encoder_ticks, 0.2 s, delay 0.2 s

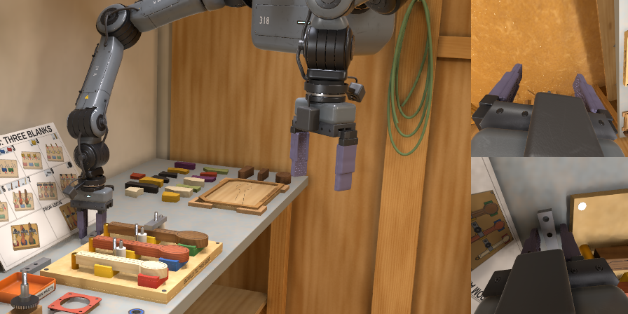R joints 63 49 -123 81 -35 -10 -98, 375 -382 875, 0 0 -100, -64 77 0, 38. L joints -35 111 16 133 -63 -1 142, 317 378 1194, 0 0 -100, 0 -100 0, 94. Torso joints 756. Base. Camera 1069 1159 1456, -58 -78 -22, -81 59 4
2765,2608,652,2965,1652,1938,934,38,1651,3311,2230,3559,1327,2038,3662,94,756,0,0,2048

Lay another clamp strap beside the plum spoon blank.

2765,2607,653,2963,1652,1939,933,0,1651,3311,2230,3559,1327,2038,3662,94,756,0,0,2048
